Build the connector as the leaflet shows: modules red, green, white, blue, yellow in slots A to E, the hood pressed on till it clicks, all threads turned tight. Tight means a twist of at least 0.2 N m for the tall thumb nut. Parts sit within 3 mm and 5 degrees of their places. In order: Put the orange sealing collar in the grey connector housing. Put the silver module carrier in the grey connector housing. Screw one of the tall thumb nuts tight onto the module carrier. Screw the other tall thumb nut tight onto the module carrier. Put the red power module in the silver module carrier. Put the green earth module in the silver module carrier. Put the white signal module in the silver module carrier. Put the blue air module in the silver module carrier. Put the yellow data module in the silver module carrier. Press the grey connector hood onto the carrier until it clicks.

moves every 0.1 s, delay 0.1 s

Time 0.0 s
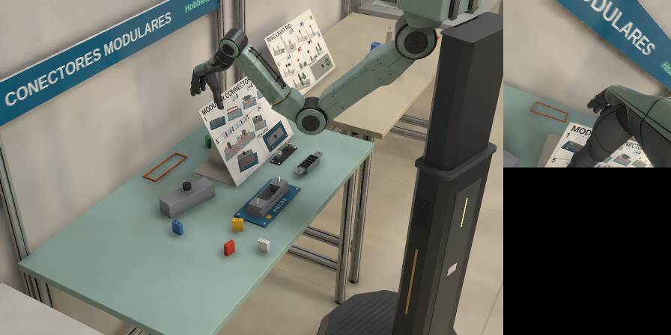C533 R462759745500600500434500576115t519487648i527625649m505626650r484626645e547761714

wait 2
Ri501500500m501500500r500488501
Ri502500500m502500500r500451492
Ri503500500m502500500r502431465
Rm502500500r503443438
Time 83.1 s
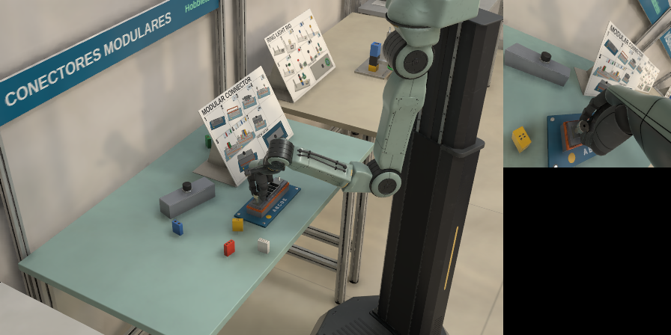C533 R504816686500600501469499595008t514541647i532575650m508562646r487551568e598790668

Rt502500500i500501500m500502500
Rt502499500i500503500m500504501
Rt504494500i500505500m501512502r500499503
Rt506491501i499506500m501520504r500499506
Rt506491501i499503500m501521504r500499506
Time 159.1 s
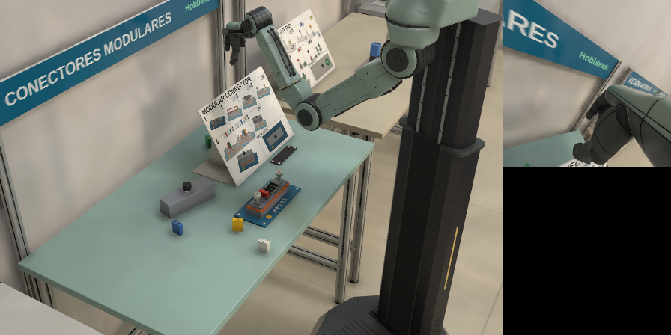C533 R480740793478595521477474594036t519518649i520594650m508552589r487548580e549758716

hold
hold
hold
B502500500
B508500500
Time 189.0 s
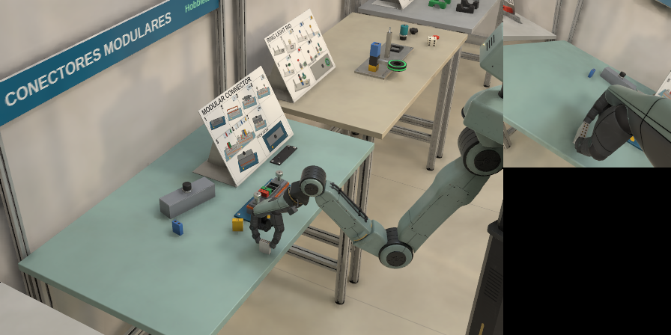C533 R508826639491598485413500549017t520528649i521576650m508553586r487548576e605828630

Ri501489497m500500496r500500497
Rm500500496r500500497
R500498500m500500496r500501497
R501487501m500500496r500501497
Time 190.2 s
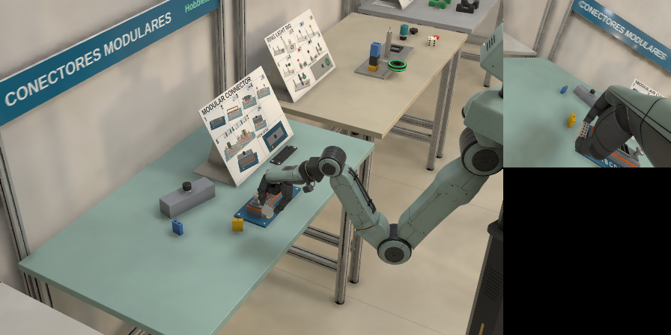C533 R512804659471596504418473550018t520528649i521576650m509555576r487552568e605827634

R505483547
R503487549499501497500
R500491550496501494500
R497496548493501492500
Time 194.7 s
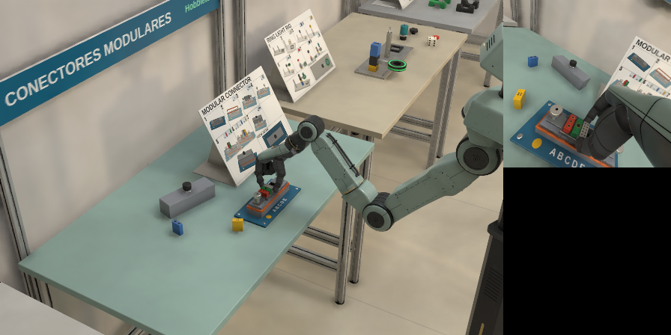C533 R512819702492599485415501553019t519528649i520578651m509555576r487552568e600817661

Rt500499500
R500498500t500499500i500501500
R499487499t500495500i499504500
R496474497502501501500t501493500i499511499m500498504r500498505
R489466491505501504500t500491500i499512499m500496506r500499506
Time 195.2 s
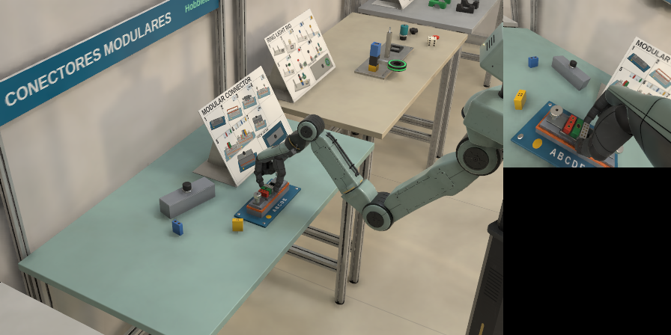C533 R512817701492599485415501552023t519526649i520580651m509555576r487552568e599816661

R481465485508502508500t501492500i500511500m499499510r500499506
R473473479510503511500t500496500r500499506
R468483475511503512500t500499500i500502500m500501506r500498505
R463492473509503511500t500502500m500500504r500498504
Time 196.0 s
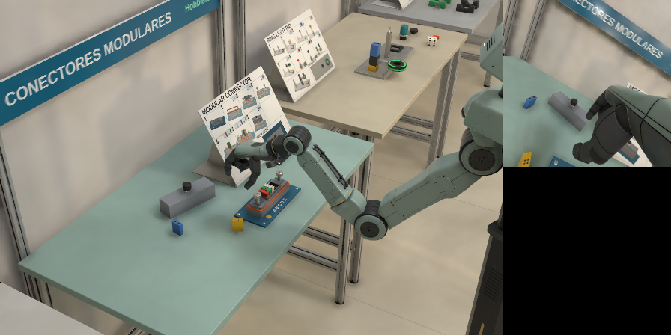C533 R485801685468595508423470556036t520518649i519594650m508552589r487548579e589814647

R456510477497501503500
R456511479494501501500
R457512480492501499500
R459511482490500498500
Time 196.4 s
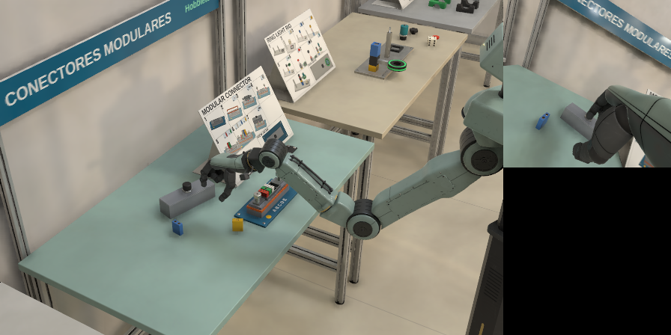C533 R466805674466594504425470559036t520518649i519594650m508552589r487548579e581808641

R462511484488500497500
R467509488488500496500
R472508491488500495500
R476508492489500495500
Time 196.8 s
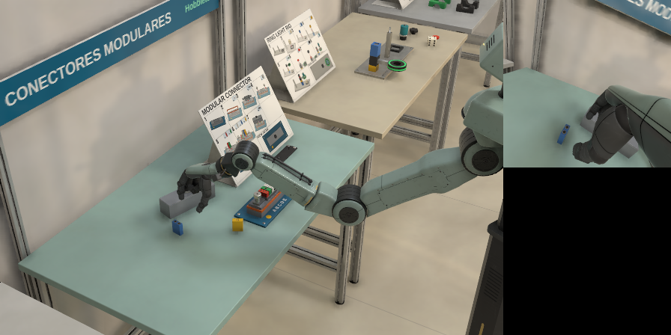C533 R449810666471595488424485563036t520518649i519594650m508552589r487548579e569794642

R481511494491500496500
R486513496493500498500
R493509499495500499500
R499503501498500500500
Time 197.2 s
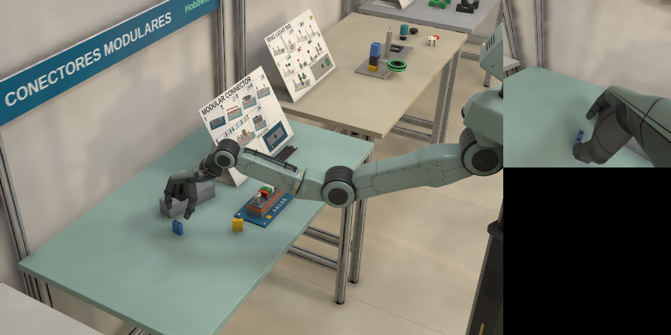C533 R440814662478594475423499564036t520518649i519594650m508552589r487548579e561779643

hold
hold
hold
hold
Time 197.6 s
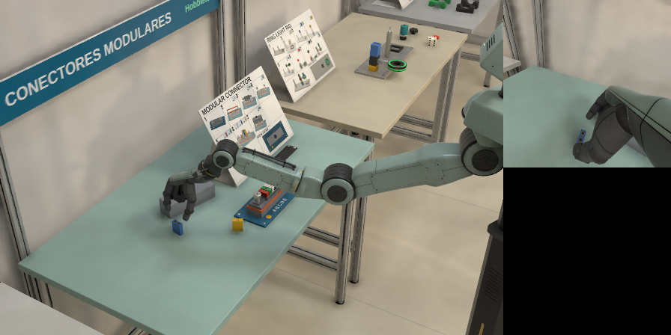C533 R440815662478594474423500564036t520518649i519594650m508552589r487548579e561779644

hold
R500500501
hold
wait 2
R501508500t500503500i500497500
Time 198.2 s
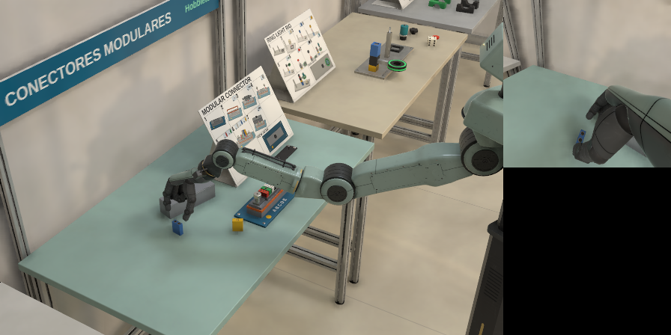C533 R440815662478594474423500564036t520518649i519594650m508552589r487548579e561779644

R501517500t500505500i500495500
R501521501i500495500
R500519501500501500500t500504500i500495500
R500516500t500504500i500495500
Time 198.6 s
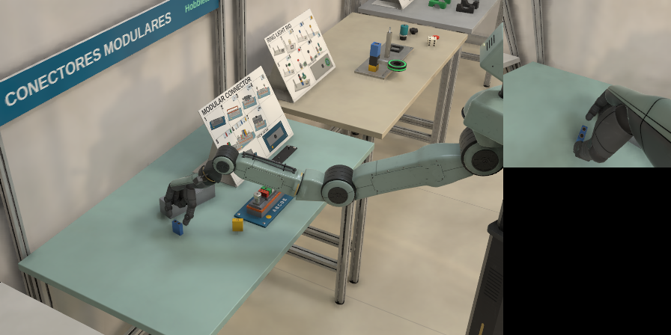C533 R440821662478594473423500564030t520522649i520590650m508552589r487548579e562780644

R501511500t500504500i500495500
R501505500t500505500i500495500
Rt500505500i501495500
R500500500t500505500i501494500
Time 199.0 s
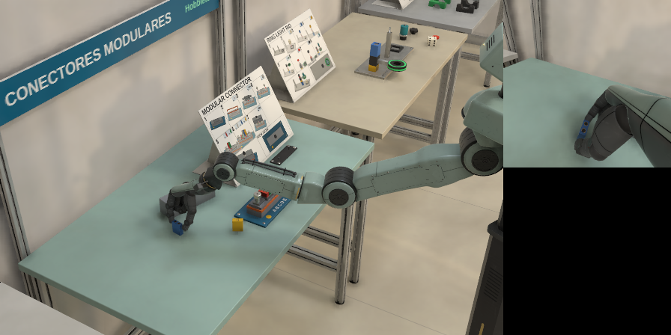C533 R440826663478594474424500564022t520527649i520584650m508552589r487548579e563782644

Rt500505500i501494500
Rt500502500i500499500
Rt500504499i500496499
Rt500508498i500492498m500500497r500501497
Rt500511497i501489497m500500496r500500496
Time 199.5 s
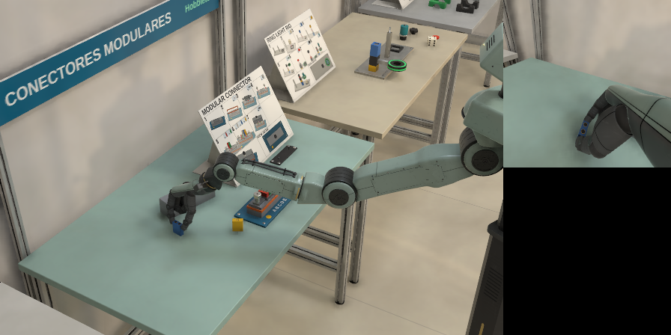C533 R440826663478594474424500565016t520531649i521580650m508552589r487548579e563782644

Rm500500496
Rt501511497i502489497m500500496r500500497
Rt501511498m500500496r500500497
Rm500500496r500500497
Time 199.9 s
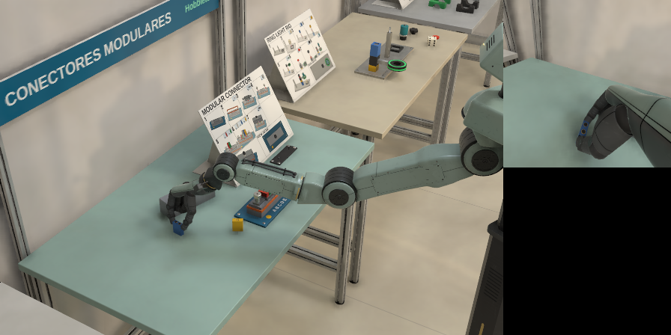C533 R440826663478594474424500565015t519531648i521579650m508553584r487549574e563782644

R500499500m500500496r500501497
Rm500500496r500501497
hold
Rm500501497r500501497
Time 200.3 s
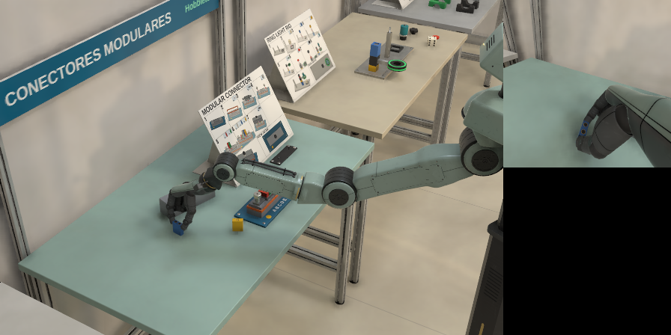C533 R440826663478594474424500565015t519531649i521579650m508553578r487550571e563781644

hold
hold
R502487501501500501500i501490498r499501499
R505475502502500501500
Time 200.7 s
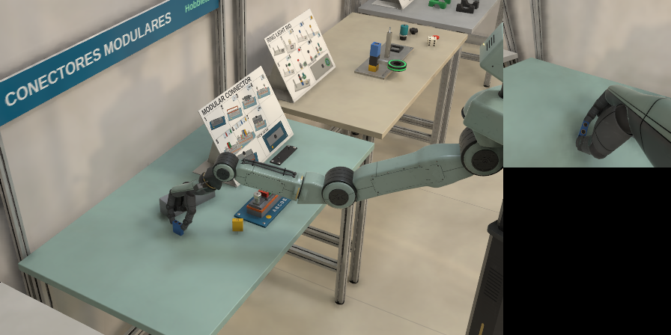C533 R440826663478594474424500565016t519531649i521579650m508554576r487551568e563781644

R510474504505500502500
R516479507508500504500
R520484509510501504500
R524488511511501505500
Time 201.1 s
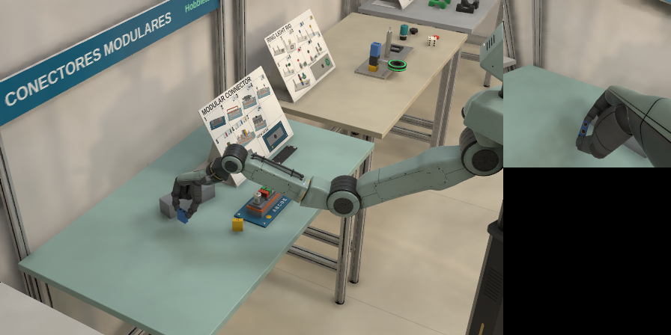C533 R445815666473595483424490564016t519532649i520580650m508554576r486551567e566789643

R527492513512500505500
R533494517512500504500
R538491521511500504500
R541489525509499503500
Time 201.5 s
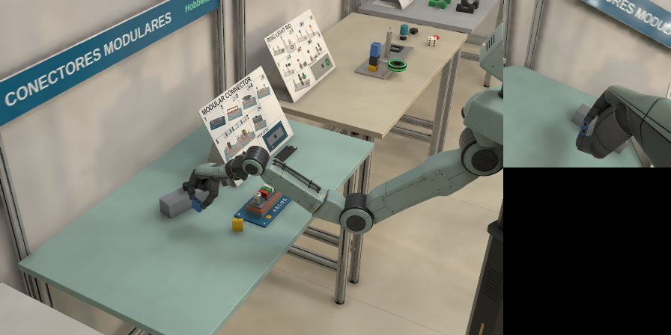C533 R458811673466594500426473562016t519532649i520580650m508554576r486551567e576803641

R541488526507498501500
R541488526505498499500
R541487526
R541487527500498497500
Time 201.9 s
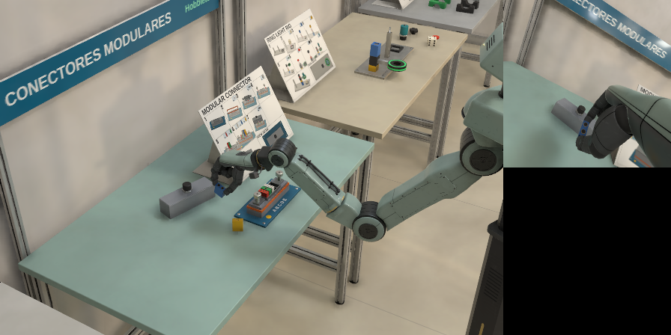C533 R476805684463593508426466557016t519532649i520580650m508554576r486551567e587814644

R541488528498497496500
R541489527494497495500
R542491527490496494500
R540492525488495494500
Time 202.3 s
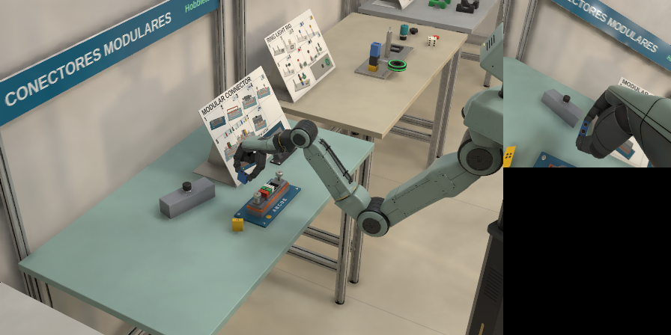C533 R495800696468595502422473556016t519532649i520580650m508554576r486551567e593816653

R536495522486495493500
R531502518484496492500
R527510515484496493500
R520516511487497495500
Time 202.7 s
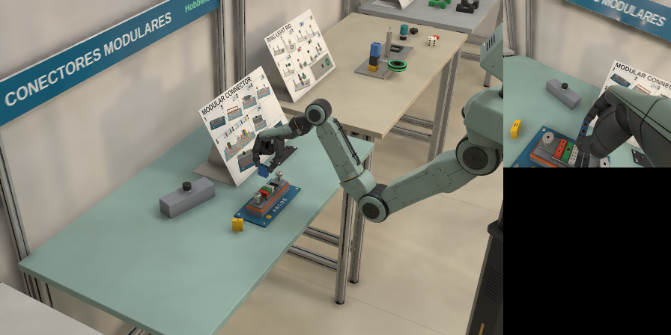C533 R510800704478595480417492555016t519532649i520580650m508554576r486551567e597812666

R512520507492498497500
R505517503
R501508500499500499500
R500501500
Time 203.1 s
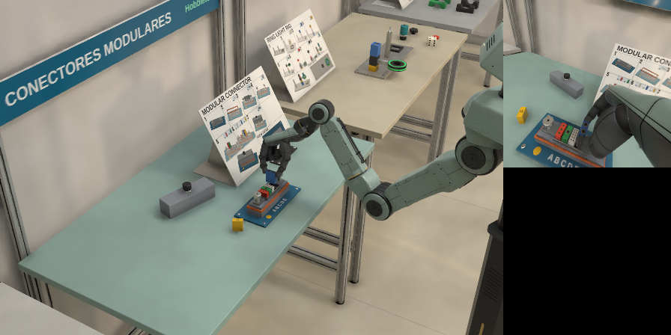C533 R515808706482593469415501553016t519532649i520580650m508554576r486551567e601813670

hold
hold
R500501500
R500503500t502511497i501489497
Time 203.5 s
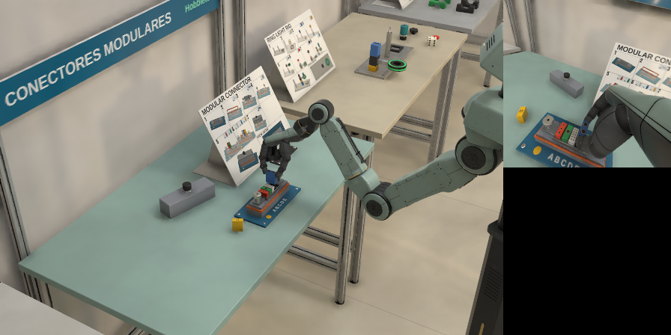C533 R515808706482593469415501553016t519532649i520580650m508554576r486551567e601813670

R500505500
R501506500
R501506500
R500506500
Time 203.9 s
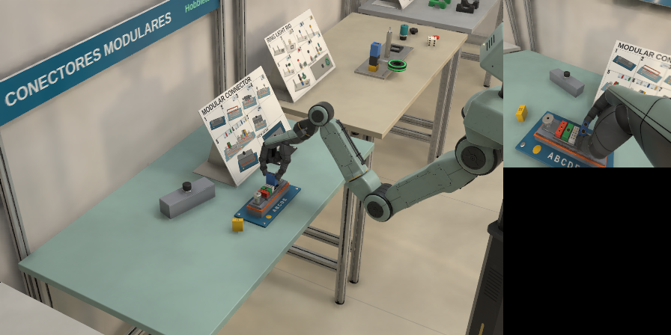C533 R515810706482593469415501553016t520532648i520580650m508554576r486551567e602814669

R500506500
R500506500
R500505500
R500505500
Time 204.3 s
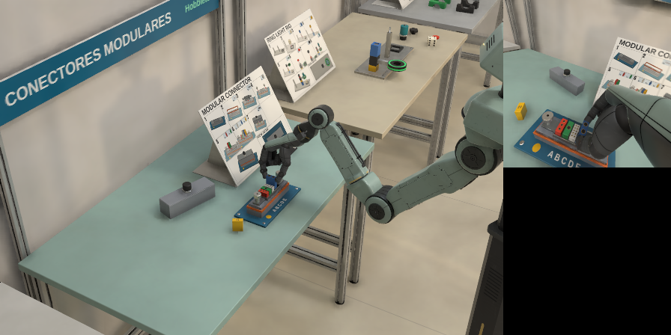C533 R515812706482593469415501553016t520532648i520580650m508554576r486551567e603815668

R500505500
R500506500
R500506500
R501506500
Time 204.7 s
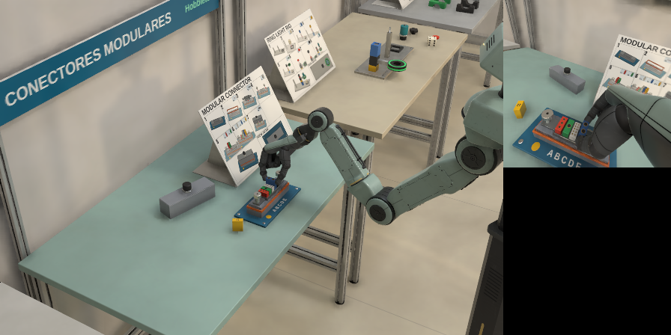C533 R515815706482594469415501553016t520532648i520580650m508554576r486551567e604816668

R501505500
R500505500
R500505500
R500505500
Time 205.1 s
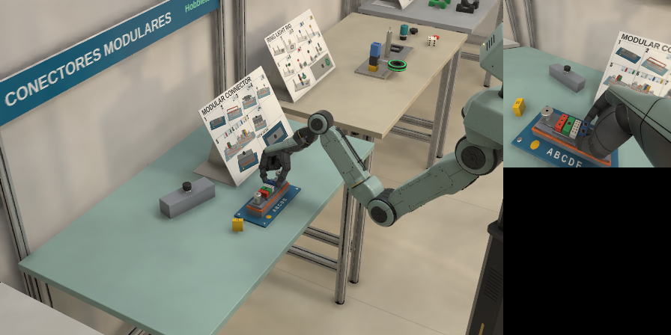C533 R515817706482593469415501553016t520532648i520580650m508554576r486551567e605817667

R500503500
hold
hold
R500501500t500506499i501494499
Rt500501500i500499500
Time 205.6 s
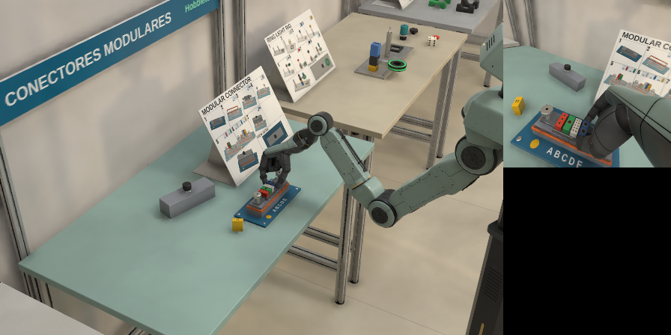C533 R515819706482594469415501553016t520532648i520580650m508554576r486551567e605818666

R500501500t500499500i500501500
R501501500
Rt500499500i500501500
R500497499
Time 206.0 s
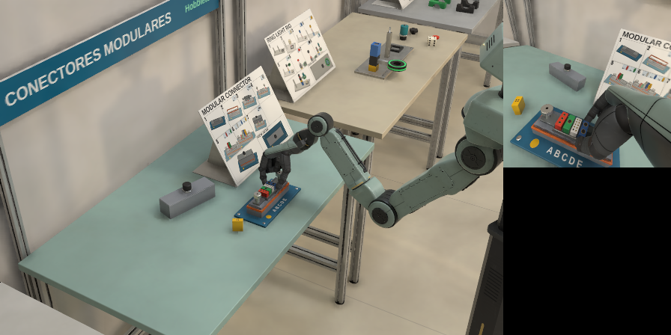C533 R515819706482593469415501553018t520530649i520582650m508554576r486551567e605818666

R500486498501500500500t500496500i499504500
R499475497503500501500t500492500i499508500m500499506r500498505
R498471491508499503500t500490500i500510500m500498509r501497508
R497474483512497504500t500492500i500508500m500498509r501497508
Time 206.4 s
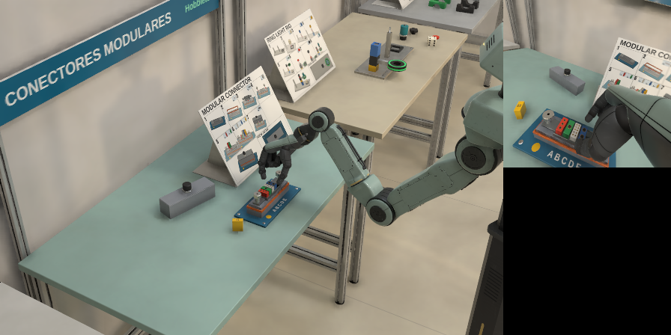C533 R515812705481594473415498553027t520524649i519588650m508553580r486550570e604817667

R497484479515497505500m500500507r500499506
R496493478516496506500r500500504
R494496476516495505500m500501503
R491495472516494504500
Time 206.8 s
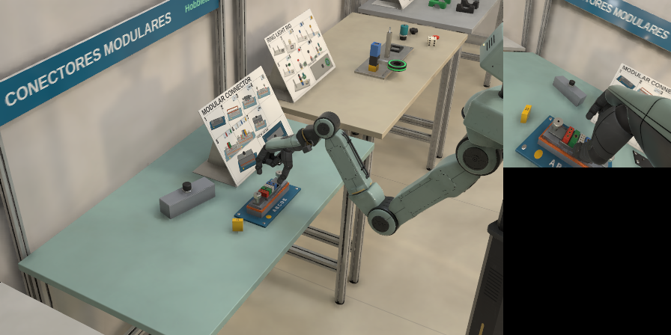C533 R513805697474596494413479545035t520518649i519594650m508552588r486548578e604820660

R486493465515492503500r500500501
R480492460513490501500
R474496460510489496500
R470504463508488492500
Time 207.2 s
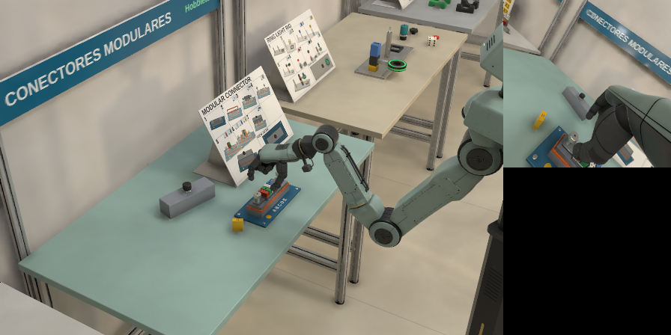C533 R506802682471595511409469528036t520518649i519594650m508552590r487548580e603823649

R469510469505489489500
R471513474503491487500
R474515480503492486500
R477517485503493486500
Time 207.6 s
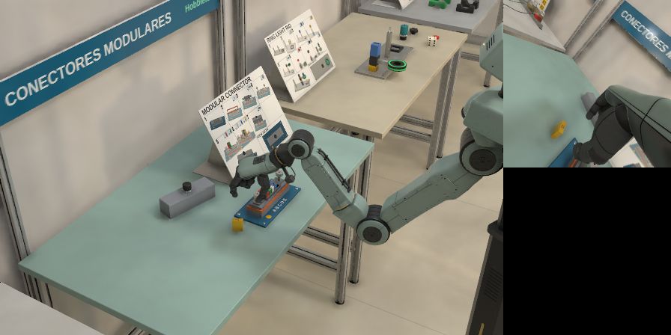C533 R493807669487598515402485511036t520518649i519594650m508552590r487548580e591817644

R483517490502495489500
R490516494501497493500
R496510498
hold
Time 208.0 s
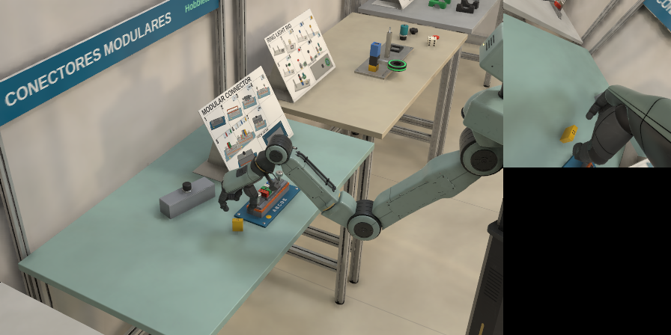C533 R487815665501598518400500504036t520518649i519594650m508552590r487548580e583810642

R501500500
hold
R500501500t500502500i500497500
R500508501t500505500i500494500
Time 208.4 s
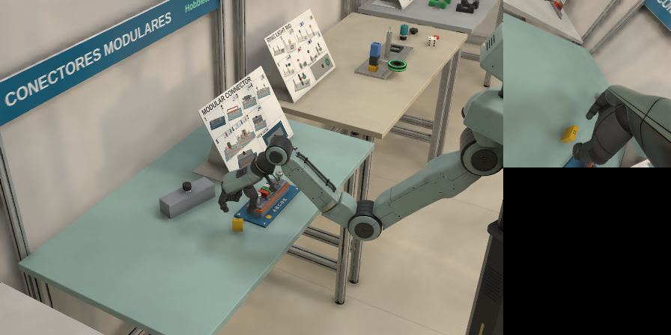C533 R487815664500598518400500504036t520518649i519594650m508552590r487548580e583810642

R500516501
R500520501499500500500t500504500i500494500
R500520501t499504500i500494500
R500516501t500504500i501494500
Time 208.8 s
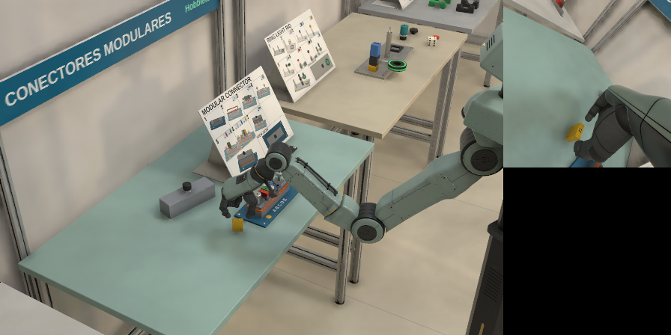C533 R487822665501599517400500505027t520523649i520587650m508552590r487548580e586813641

R500511500t500504500i501493500
R501506500t500504500i501494500
Rt500504500i500494500
Rt500505500i500494500
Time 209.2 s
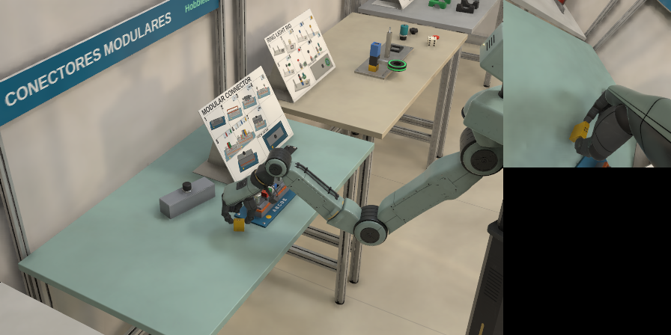C533 R487826665500599517400500505019t520528649i521579651m508552590r487548580e588815641

Rt500502499i500496499
Rt500506499i501493498m500500498r500501498
Rt501510498i502490497m500499496r500500496
Rt501511498
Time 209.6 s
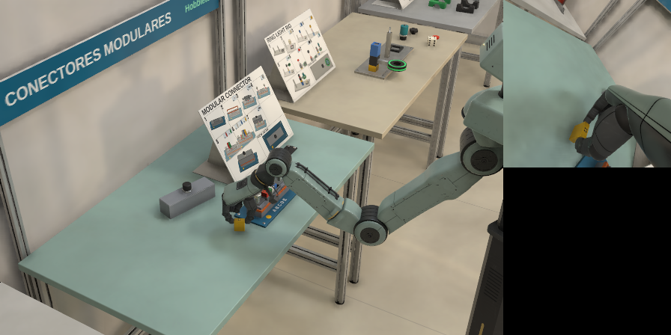C533 R487826665500599517400500505017t519528649i521577650m508552588r487549578e588815641

Rt501512497i502489497m500500496r500500497
Rt501512498i501489497m500500496r500500497
Rm500500496r500500497
R500497500m500500496r500501497
